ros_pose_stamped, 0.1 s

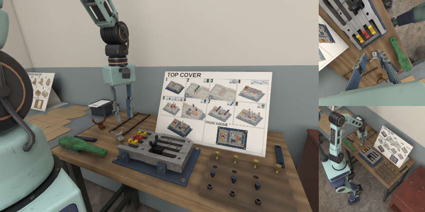R 374 179 131, 0 5 -100, -100 8 1, 38. Base. Camera 53 -311 360, 68 64 -34, 67 -74 -6
pose: {position: {x: 0.3739, y: 0.1785, z: 0.1308}, orientation: {x: -0.677, y: 0.736, z: 0.021, w: 0.018}}
gripper: {position: 0.0378}
base: {forward: 0.0000, left: 0.0000, turn_left: 0.000}

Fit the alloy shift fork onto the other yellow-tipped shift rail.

pose: {position: {x: 0.3742, y: 0.2176, z: 0.1086}, orientation: {x: -0.647, y: 0.761, z: 0.028, w: 0.027}}
base: {forward: 0.0000, left: 0.0001, turn_left: 0.000}
